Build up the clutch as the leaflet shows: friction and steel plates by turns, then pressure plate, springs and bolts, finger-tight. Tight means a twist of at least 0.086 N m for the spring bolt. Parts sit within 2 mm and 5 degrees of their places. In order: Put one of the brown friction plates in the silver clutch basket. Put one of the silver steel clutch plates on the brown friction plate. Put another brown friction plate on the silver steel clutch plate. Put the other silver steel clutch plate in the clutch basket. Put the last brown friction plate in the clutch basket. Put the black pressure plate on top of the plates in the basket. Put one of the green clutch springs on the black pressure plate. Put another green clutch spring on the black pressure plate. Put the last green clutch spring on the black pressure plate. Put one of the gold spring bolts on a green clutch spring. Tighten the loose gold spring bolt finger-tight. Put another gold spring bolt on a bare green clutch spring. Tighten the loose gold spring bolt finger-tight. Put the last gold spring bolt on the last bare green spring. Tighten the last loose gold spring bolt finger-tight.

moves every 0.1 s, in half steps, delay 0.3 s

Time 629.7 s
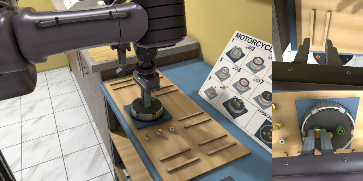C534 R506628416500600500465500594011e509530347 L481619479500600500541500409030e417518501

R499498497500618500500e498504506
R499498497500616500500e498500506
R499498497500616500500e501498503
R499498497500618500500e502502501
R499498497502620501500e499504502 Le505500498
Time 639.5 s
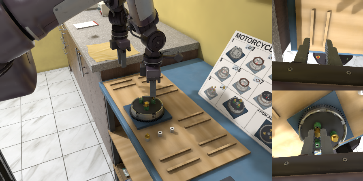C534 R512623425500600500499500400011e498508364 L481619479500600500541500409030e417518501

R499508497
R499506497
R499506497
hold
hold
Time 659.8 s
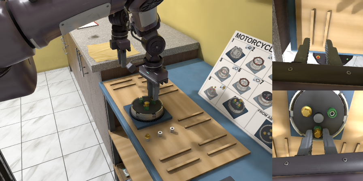C534 R513627425500600500435500576020e502517362 L481619479500600500541500409030e416519501

R498498499500386500500e501508503
R499498497500386500500e498502506
R499498496500386500500e496496505
R497498497500386500500e499504504
R498498499500394500500
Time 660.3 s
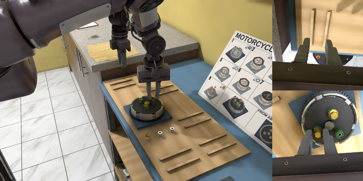C534 R513627425500600500401500488020e502517362 L481619479500600500541500409030e416519501

R499500497500436500500
R499498497500478500500
hold
hold
hold
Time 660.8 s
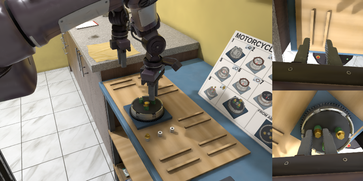C534 R513627426500600500458500409020e501515363 L481619479500600500541500409030e416519501

hold
R499498497500500500480
hold
hold
hold
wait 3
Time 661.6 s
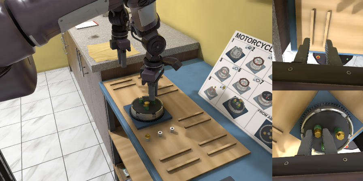C534 R513627426500600500462500408014e501515363 L481619479500600500541500409030e416519501

hold
R499498497502526501500
R499498497503574499500
R499498497501604498500
R499498497502612501500
R499498497502612501500
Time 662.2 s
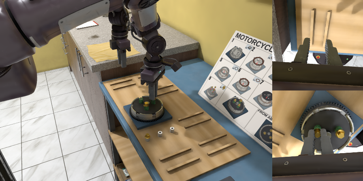C534 R513627425500600500447500415011e501515363 L481619480500600499541500409030e416519501

R499498497500614500500
R499498497500614500500
R499498497502614501500
R498498499502612501500
R499498497500612500500e502516501
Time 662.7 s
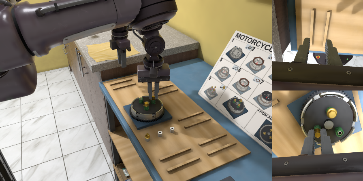C534 R513627425500600500400500507011e505524358 L481619479500600500541500409030e416519501

R499498497500614500500e501508503
R499498497500614500500e499506504
R499498497500612500500e498500506
R499498497500614500500e498500506
R499498497502614501500e498500506
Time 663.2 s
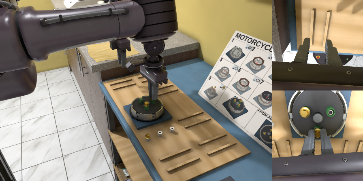C534 R513627425500600500450500587011e507531356 L481619479500600500541500409030e416519501

R499498497502612501500e499498502
R499498497500614500500e498500506
R499498497500614500500e499504504
R499498497500614500500e499510502
R499498497500614500500e498500506
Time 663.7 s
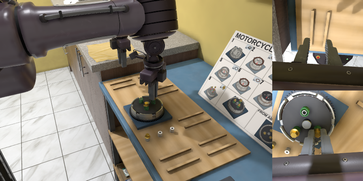C534 R513627425500600500562500578011e507530356 L481619480500600500541500409030e417518501

R499498497500614500500e497498508
R499498497502614501500e499504504
R499498497502614501500e499502504 Le508498496
R499498497502614501500e499506504 Le503504497
R499498497500588500500
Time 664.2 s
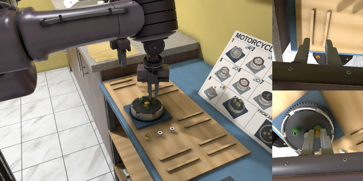C534 R513627425500600500600500492011e506531357 L481619479500600500541500409030e416519501

R499498497500540500500
hold
hold
R499498497500500500510
R499498497500500500509
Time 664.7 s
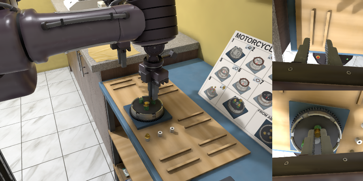C534 R513627425500600500561500420011e507532356 L481619479500600500541500409030e417519501

hold
hold
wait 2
R499498497500492500500
R499498497500452500500
R499500497500410500500e497478509
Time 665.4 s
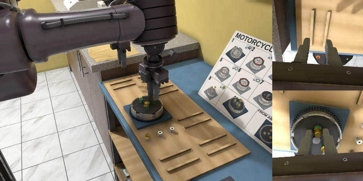C534 R513627425500600500561500421020e507532356 L481619479500600500541500409030e417519501

R499498497502390501500
R497498497500386500500
R497498497501386498500e489466517
R499498497500386500500
R499498496500386500500
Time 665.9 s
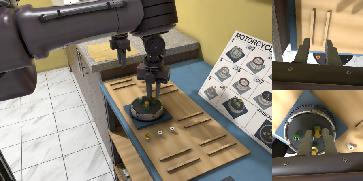C534 R513627425500600500597500477020e506528357 L481619479500600500541500409030e417518501

R499498497500386500500
R499498497500388500500
R499498497500388500500
R499498496501386498500e496494505
R499498496501386498500e502506501
